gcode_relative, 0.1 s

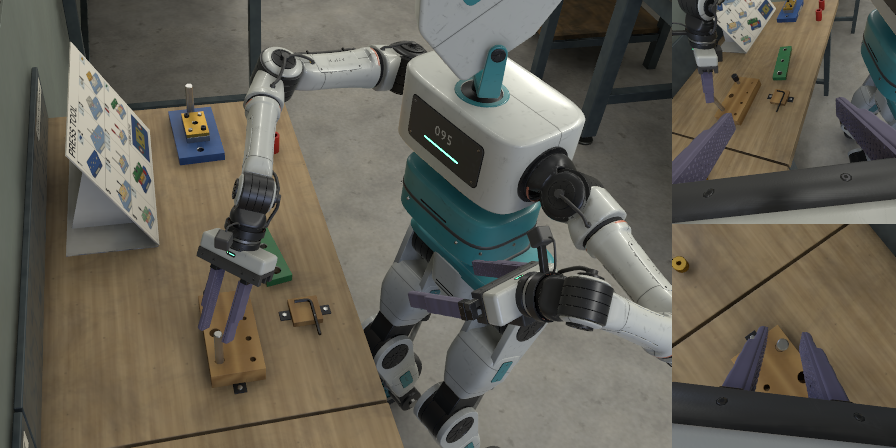R 642 25 126, 41 19 -89, 42 -91 0, 41. L 361 278 320, 9 -82 -57, -100 -5 -7, 128. Base. Camera 1033 856 1220, -45 -59 -68, -83 56 6

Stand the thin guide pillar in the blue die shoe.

T1 G91 G1 X0.1 Y-0.1 Z-7.7
